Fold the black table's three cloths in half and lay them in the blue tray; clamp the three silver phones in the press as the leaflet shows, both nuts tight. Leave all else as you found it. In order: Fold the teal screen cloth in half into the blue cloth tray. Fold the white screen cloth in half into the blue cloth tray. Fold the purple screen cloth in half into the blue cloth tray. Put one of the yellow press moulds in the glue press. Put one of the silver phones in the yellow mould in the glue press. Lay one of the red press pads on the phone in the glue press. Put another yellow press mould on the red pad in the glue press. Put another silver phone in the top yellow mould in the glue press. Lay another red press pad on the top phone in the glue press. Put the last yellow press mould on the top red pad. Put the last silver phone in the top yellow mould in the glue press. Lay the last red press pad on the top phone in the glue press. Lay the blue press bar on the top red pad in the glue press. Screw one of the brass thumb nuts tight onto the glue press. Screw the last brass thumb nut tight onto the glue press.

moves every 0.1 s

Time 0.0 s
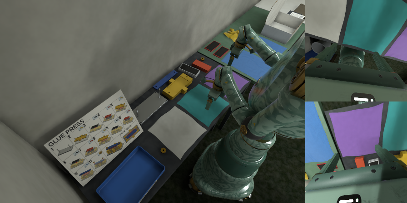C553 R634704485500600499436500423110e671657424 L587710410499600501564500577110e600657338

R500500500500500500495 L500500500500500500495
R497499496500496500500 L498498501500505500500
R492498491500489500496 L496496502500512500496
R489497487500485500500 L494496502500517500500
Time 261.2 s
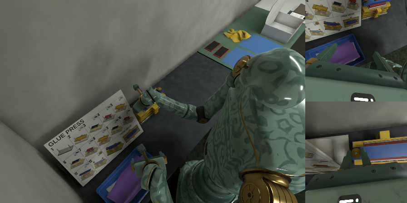C553 R478721408461587530560499580027e566700382 L495694325486578561597500522110e533688236

R500499499500500501513
hold
hold
hold
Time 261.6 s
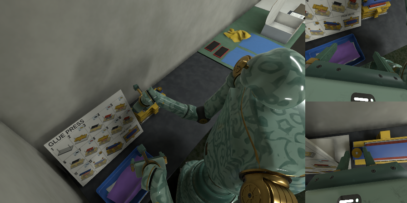C553 R478720407460587530560500580040e566700382 L495694325486578561597500522110e534688236

R501500501500499500500
R501500500500492500500
R500500500500484500500
R500500500500481500500
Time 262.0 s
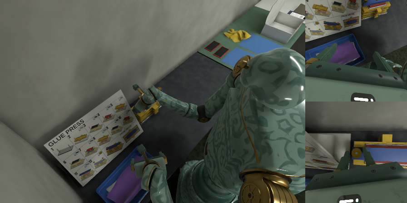C553 R478720407456587523546500589040e568701384 L495694325486578561597500522110e533688236

R500500500500481500500
R500499499500481500500
R500499499500481500500
R501500499499481500500
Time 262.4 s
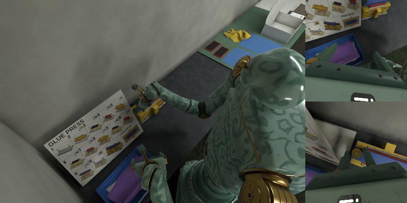C553 R478720407451587510519500598040e570702390 L495694325486578561597500522110e533688236

R501500500499481500500
R500499500500481500500e499499511
R500499500500481500500e496498502
R500500499500481500500e494498497
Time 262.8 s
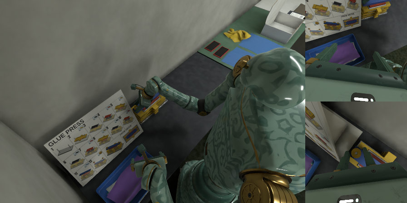C553 R478720407451587494489500599040e570702395 L495694325486578561597500522110e533688236

R501500499500481500500e493497496
R501500499500481500500e492496498
R501499499500481500500e490495499
R501499500500481500500e489495501
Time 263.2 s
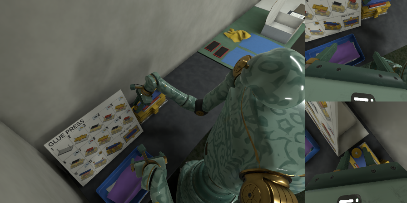C553 R478720406454587480460500592040e566700394 L495694325486578561597500522110e534688236

R501500500500481500500e489495503
R500500500501481500500e488494504
R501500499501481499500e488493504
R501499500500481499500e487492505
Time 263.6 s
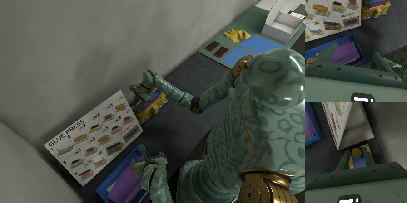C553 R479721406463587468435500576040e562698395 L495694325486578561597500522110e533688236

R501499500500481500500e488492506
R501500500500481500500e488492507
R501500499500481500500e488491507
R501499499500481500500e488490507
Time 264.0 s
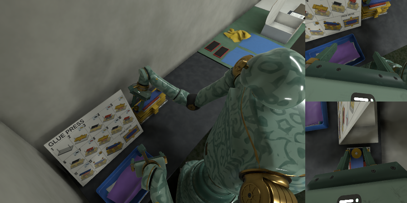C553 R479721406473587458416500554040e556694398 L495694325486578561597500522110e533688236

R501499500500482500500e488490507
R501499500500489500500
hold
hold
R500500500
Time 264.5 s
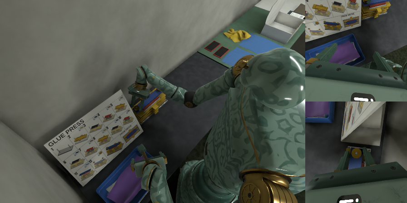C553 R479720406479587455409500542040e553691400 L495694325486578561597500522110e533688236

Re502500506
Re505501513
Re506501516
R501499500500500500476e505501514
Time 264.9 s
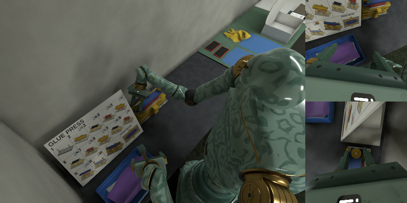C553 R479720406479587455409500542040e555692405 L495694325486578561597500522110e534688236

hold
hold
R500500499
R500500499500502500500
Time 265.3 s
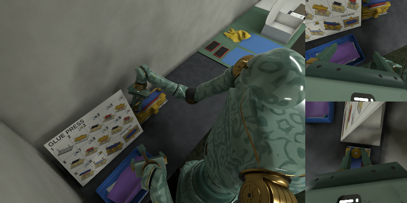C553 R479720406479587455409500542028e555692406 L495694325486578561597500522110e533688236

R500500500500508500500
R500500500500514500500
R500500500500516500500
R500500500500517501500
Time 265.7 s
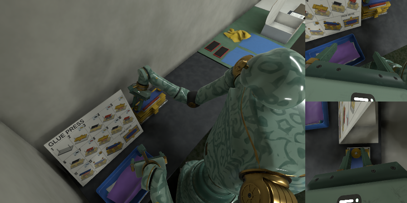C553 R479720406472587460418500558028e557694401 L495694325486578561597500522110e533688236

R500500500500517501500
R500500500500516500500
R500500500500516500500
R500499500500517500500
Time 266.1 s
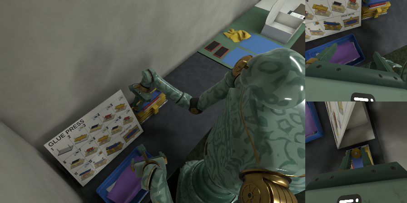C553 R478720406462587468436500577028e560697393 L495694325486578561597500522110e533688236

R500499500500516500500
R500499500500516500500
R500499500500515501500
R500499500500510501500
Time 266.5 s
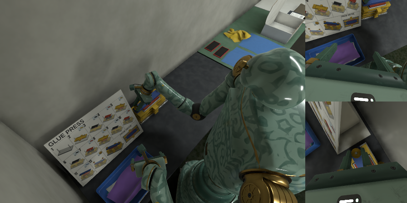C553 R478720406455587479457500590028e561698384 L495694325486578561597500522110e533688236

R500499500500504500500e505503505
Re509506521
Re510506526
R500499500500504500500e508504516
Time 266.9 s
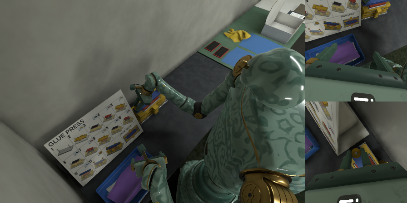C553 R478720407454587480460500592027e564699389 L495694325486578561597500522110e533688236

R500499500500513500500e506503496
R500499500500518500500
R500499500500518500500
R500499500500517500500e504501489
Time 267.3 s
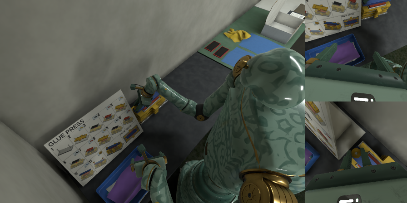C553 R478721407451587492483500598027e566700384 L495694325486578561597500522110e533688236

R500499500500516500500e505502497
R500499500500516500500e505502499
R500499500500516500500e504502499
R500499500500516500500e503502500
